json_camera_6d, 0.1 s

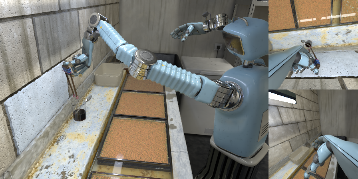R 259 -310 1179, -75 65 12, -27 -46 85, 108, tips 16 23 126, 25 155 127, 7 155 127, -11 156 122, -28 156 103. L -297 -97 902, -88 34 -32, -8 -78 -62, 11, tips 17 -64 127, 17 -115 127, 7 -69 80, -9 -65 58, -22 -63 51. Camera 612, 4 -91 -42
{"right": {"position": [0.259, -0.310, 1.179], "rotation": [-0.608, -0.600, -0.520, -0.267, -0.462, 0.846], "gripper": 0.108, "thumb": [0.016, 0.023, 0.126], "index": [0.025, 0.155, 0.127], "middle": [0.007, 0.155, 0.127], "ring": [-0.011, 0.156, 0.122], "little": [-0.028, 0.156, 0.103]}, "left": {"position": [-0.297, -0.097, 0.902], "rotation": [0.461, 0.520, -0.719, -0.077, -0.783, -0.617], "gripper": 0.011, "thumb": [0.017, -0.064, 0.127], "index": [0.017, -0.115, 0.127], "middle": [0.007, -0.069, 0.080], "ring": [-0.009, -0.065, 0.058], "little": [-0.022, -0.063, 0.051]}}

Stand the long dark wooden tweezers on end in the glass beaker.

{"right": {"position": [0.258, -0.310, 1.179], "rotation": [-0.608, -0.600, -0.519, -0.267, -0.462, 0.846], "gripper": 0.108, "thumb": [0.016, 0.023, 0.126], "index": [0.025, 0.155, 0.127], "middle": [0.007, 0.155, 0.127], "ring": [-0.011, 0.156, 0.122], "little": [-0.028, 0.156, 0.103]}, "left": {"position": [-0.304, -0.087, 0.912], "rotation": [0.368, 0.546, -0.752, -0.109, -0.778, -0.618], "gripper": 0.001, "thumb": [0.017, -0.086, 0.123], "index": [0.021, -0.085, 0.120], "middle": [0.007, -0.068, 0.077], "ring": [-0.010, -0.065, 0.058], "little": [-0.021, -0.062, 0.052]}}
